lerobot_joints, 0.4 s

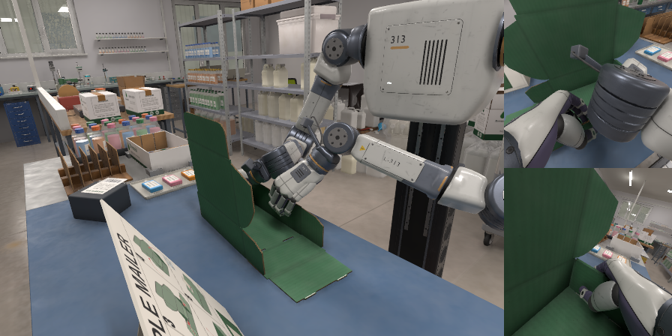R joints -2 28 -21 113 -35 -98 109, 459 -375 28, 41 -27 -87, 8 -94 33, 1, tips 24 46 120, 20 65 125, 4 59 124, -12 59 122, -28 61 110. L joints 38 6 -74 105 19 -71 78, 384 -191 66, -22 -44 -87, -95 29 10, 16, tips 16 -32 124, 21 -62 125, 4 -62 124, -13 -64 122, -28 -61 108. Torso joints 778. Base. Camera 933 279 428, -64 -68 -35, -71 70 -5
{"right_j1.pos": -2.1, "right_j2.pos": 27.8, "right_j3.pos": -21.4, "right_j4.pos": 113.1, "right_j5.pos": -35.3, "right_j6.pos": -97.7, "right_j7.pos": 108.5, "right_grip.pos": 1, "right_thumb_x.pos": 23.6, "right_thumb_y.pos": 46.4, "right_thumb_z.pos": 120.2, "right_index_x.pos": 20.3, "right_index_y.pos": 64.9, "right_index_z.pos": 124.9, "right_middle_x.pos": 3.6, "right_middle_y.pos": 59.1, "right_middle_z.pos": 124.1, "right_ring_x.pos": -12.3, "right_ring_y.pos": 58.9, "right_ring_z.pos": 121.8, "right_little_x.pos": -28.1, "right_little_y.pos": 61.4, "right_little_z.pos": 109.5, "left_j1.pos": 37.7, "left_j2.pos": 6.1, "left_j3.pos": -74.2, "left_j4.pos": 104.6, "left_j5.pos": 19.1, "left_j6.pos": -71.0, "left_j7.pos": 78.0, "left_grip.pos": 16, "left_thumb_x.pos": 16.3, "left_thumb_y.pos": -31.7, "left_thumb_z.pos": 123.9, "left_index_x.pos": 20.7, "left_index_y.pos": -62.5, "left_index_z.pos": 124.9, "left_middle_x.pos": 3.8, "left_middle_y.pos": -62.2, "left_middle_z.pos": 124.5, "left_ring_x.pos": -13.3, "left_ring_y.pos": -64.3, "left_ring_z.pos": 122.0, "left_little_x.pos": -27.7, "left_little_y.pos": -61.1, "left_little_z.pos": 108.4, "t1.pos": 778.4, "forward.pos": 0.0, "left.pos": 0.0, "turn_left.pos": 0.0}

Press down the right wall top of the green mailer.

{"right_j1.pos": -2.7, "right_j2.pos": 27.6, "right_j3.pos": -21.6, "right_j4.pos": 110.7, "right_j5.pos": -35.8, "right_j6.pos": -95.7, "right_j7.pos": 111.2, "right_grip.pos": 0, "right_thumb_x.pos": 18.2, "right_thumb_y.pos": 57.2, "right_thumb_z.pos": 115.7, "right_index_x.pos": 20.1, "right_index_y.pos": 54.1, "right_index_z.pos": 121.8, "right_middle_x.pos": 3.8, "right_middle_y.pos": 56.7, "right_middle_z.pos": 123.3, "right_ring_x.pos": -12.3, "right_ring_y.pos": 59.4, "right_ring_z.pos": 121.8, "right_little_x.pos": -27.7, "right_little_y.pos": 61.5, "right_little_z.pos": 109.5, "left_j1.pos": 40.7, "left_j2.pos": 16.7, "left_j3.pos": -71.0, "left_j4.pos": 113.0, "left_j5.pos": 20.0, "left_j6.pos": -63.2, "left_j7.pos": 75.3, "left_grip.pos": 0, "left_thumb_x.pos": 15.1, "left_thumb_y.pos": -42.5, "left_thumb_z.pos": 124.0, "left_index_x.pos": 20.7, "left_index_y.pos": -52.3, "left_index_z.pos": 125.1, "left_middle_x.pos": 3.7, "left_middle_y.pos": -53.0, "left_middle_z.pos": 124.6, "left_ring_x.pos": -13.0, "left_ring_y.pos": -52.1, "left_ring_z.pos": 122.1, "left_little_x.pos": -27.8, "left_little_y.pos": -52.4, "left_little_z.pos": 109.4, "t1.pos": 777.9, "forward.pos": 0.0, "left.pos": 0.0, "turn_left.pos": 0.0}
